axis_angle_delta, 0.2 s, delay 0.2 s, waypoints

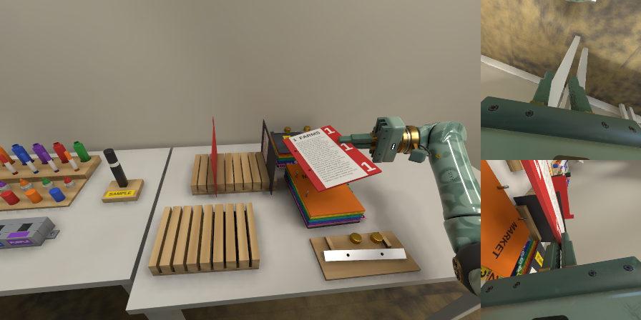R 573 -385 1039, 42 89 -18, -2 21 98, 5. L 294 149 662, 19 -22 -96, 8 97 -21, 28. Base. Head -12 37. Camera 171 -19 1336, 78 -17 -61, -21 -98 0

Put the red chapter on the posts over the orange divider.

right position: 0.5 -4.3 -7.3; rotation: 0.86 0.09 -0.50 9.6; gripper: 0.0
left position: 0.1 0.1 -0.1
base: 0.0 0.0 0.0
